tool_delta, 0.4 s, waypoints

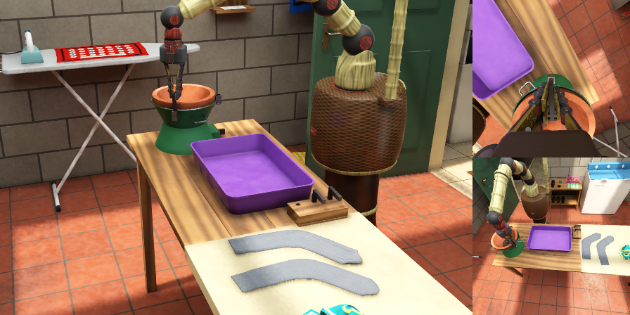R -223 671 2044, 0 100 1, -99 0 16, 11. Base. Camera 926, 0 42 91, 100 -1 0

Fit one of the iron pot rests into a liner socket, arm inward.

R501500524500501501519 B500499500
